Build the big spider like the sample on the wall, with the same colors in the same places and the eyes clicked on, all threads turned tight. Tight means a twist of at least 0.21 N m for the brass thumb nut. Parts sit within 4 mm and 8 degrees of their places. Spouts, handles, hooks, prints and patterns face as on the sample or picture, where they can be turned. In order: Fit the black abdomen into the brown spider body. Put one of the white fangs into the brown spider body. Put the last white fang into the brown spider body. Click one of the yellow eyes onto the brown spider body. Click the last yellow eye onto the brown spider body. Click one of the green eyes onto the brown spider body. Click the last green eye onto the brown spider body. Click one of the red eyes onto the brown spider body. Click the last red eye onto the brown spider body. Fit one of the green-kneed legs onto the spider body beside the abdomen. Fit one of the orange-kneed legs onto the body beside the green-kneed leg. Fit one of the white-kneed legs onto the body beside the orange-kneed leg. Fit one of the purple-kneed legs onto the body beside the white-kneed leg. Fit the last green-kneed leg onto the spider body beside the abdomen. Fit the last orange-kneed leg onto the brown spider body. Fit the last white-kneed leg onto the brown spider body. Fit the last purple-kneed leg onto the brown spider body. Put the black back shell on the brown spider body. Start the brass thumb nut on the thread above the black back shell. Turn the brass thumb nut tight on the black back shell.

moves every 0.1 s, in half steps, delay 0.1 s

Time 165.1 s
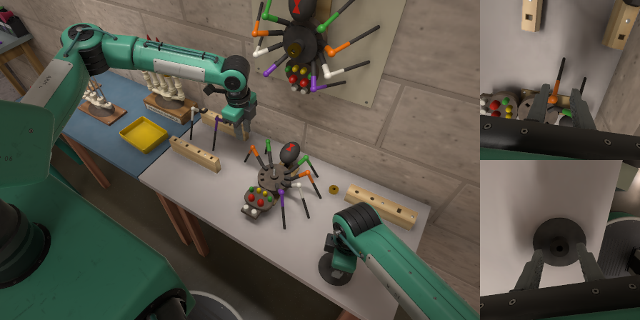C550 R547694320500600500467500406048e578619235 L487664414502600499552500586030e397590421

L419478587500438500500e427494507
L430506581500432500500e438506505
L437524575500428500500e453512504
L436528577500428500500e459514503
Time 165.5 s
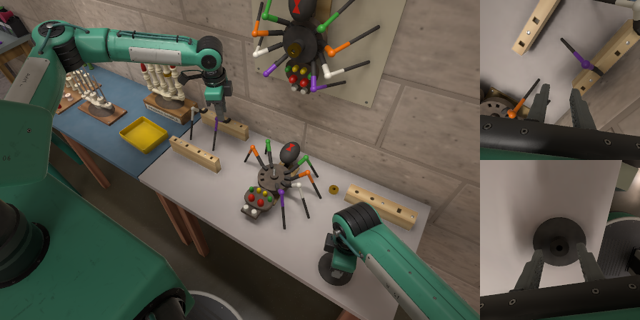C550 R546694320500600500467500406048e578619234 L471661432503600500506500600030e380587422

L430522581500428500500e457514501
L423516585500428500500e454510499
L423514585500428500500e455512498
L431522576501430498500e467514498
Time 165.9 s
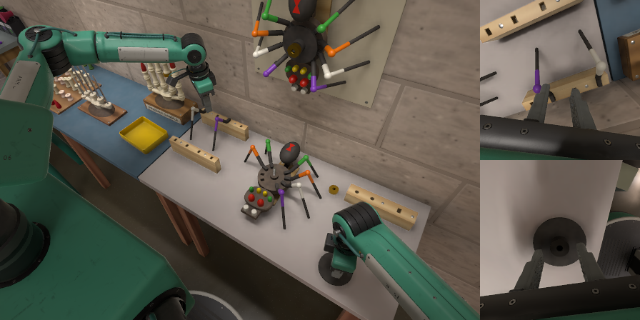C550 R546694320500600500467500406048e578619235 L456666450502600501454500589030e369590422

L444532558500434500500e478516499
L467538533500448500500
L485544514502464501500
L496548502502482501500
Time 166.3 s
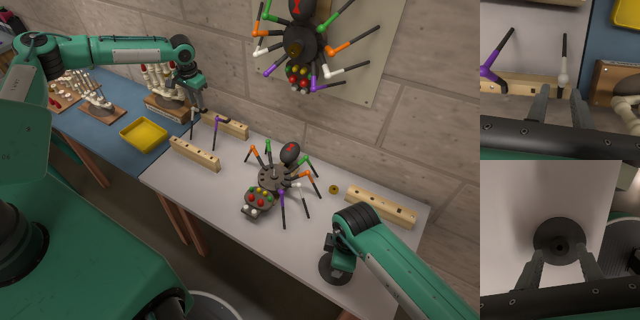C550 R546694320500600500467500406048e578619235 L447674460501600501421500561030e364593422

L498544499
L498538499
L498526499
hold
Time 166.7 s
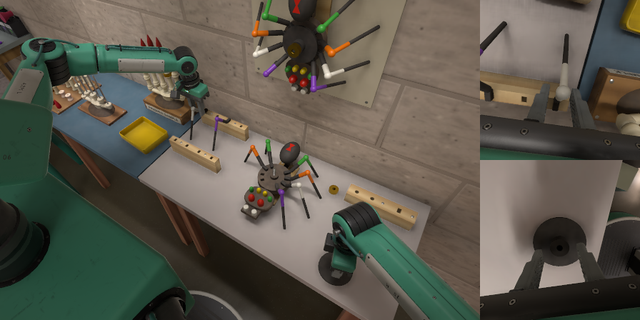C550 R546694320500600500467500406048e578619235 L446683461501600502418500557030e365597423

hold
hold
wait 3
L501498498
hold
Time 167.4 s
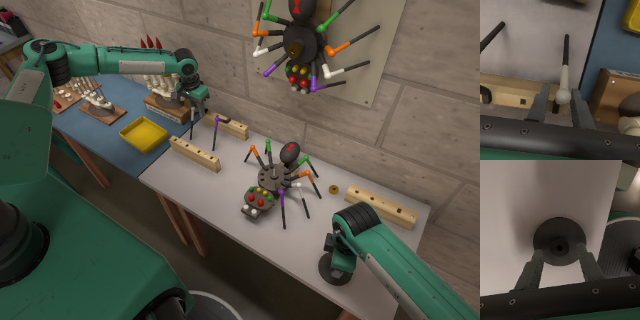C550 R546694320500600500467500406048e578619235 L447684461501600502418500557030e365598423

L500498497
hold
hold
L497498498
L495500497501500498470
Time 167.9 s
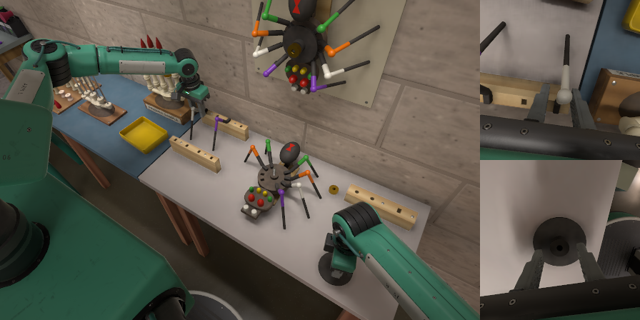C550 R546694320500600500467500406048e578619235 L447684460501600502418500557030e365598423

hold
L497498498500500500500
hold
L498496499
L498484499e503492500
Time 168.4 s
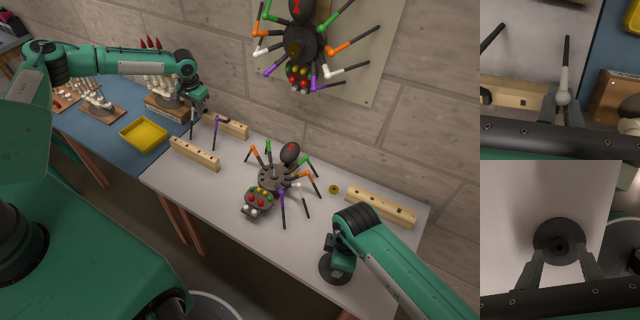C550 R546694320500600500467500406048e578619235 L446684460501600502418500557011e365598423

L497472498e503484500
L497462498500502500500
L501456496500504500500
L513448485500516500500
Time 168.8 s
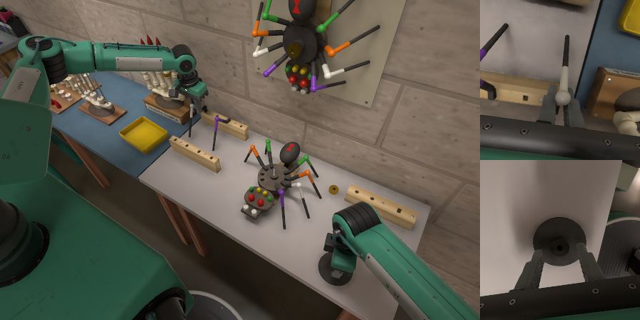C550 R546694320500600500467500406048e578619235 L446679460501600502418500557011e364595422

L529446469500528500500
L552450444500536500500e532476500
L570456422500538500500e542474500
L572466406500542500500e546480501
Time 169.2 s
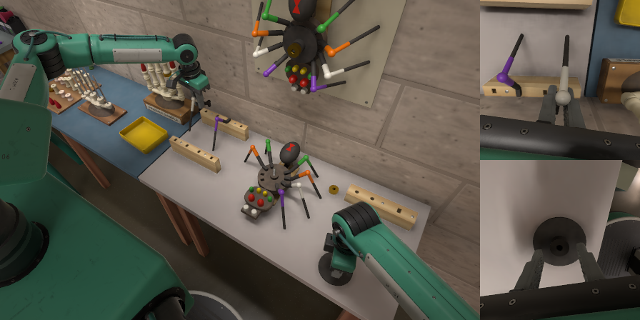C550 R546694320500600500467500406048e578619235 L452668454502600502430500571011e366591422

L564474396500544500500e546484501
L552484389500544500500e542490500
L542490385500544500500e537492499
L534496380500544500500e537496499
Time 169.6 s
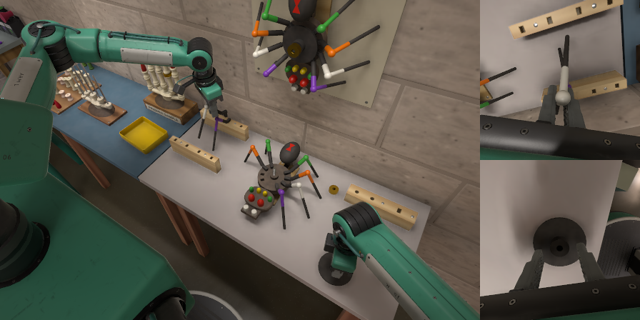C550 R547694320500600500467500406048e578619235 L466663433502600502455499589011e374587422

L531500380500544500500e540496499
L535510385498544499500e554498497
L547518396497544500500
L565528416499544502500
